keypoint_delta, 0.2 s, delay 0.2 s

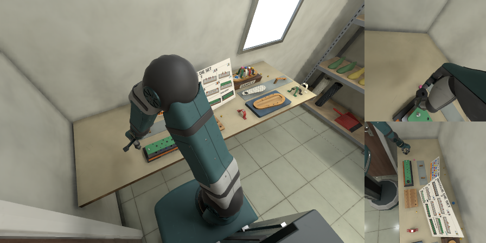R -238 693 385, 8 99 -12, -71 14 69, 14, tips 15 26 124, 15 66 126, 6 44 65. Base. Head -23 52. Camera 1621, 0 79 62, 100 0 0

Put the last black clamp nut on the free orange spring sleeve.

R500500501490502508509498490t501506499i501494499m500500500 B453500496 E501500
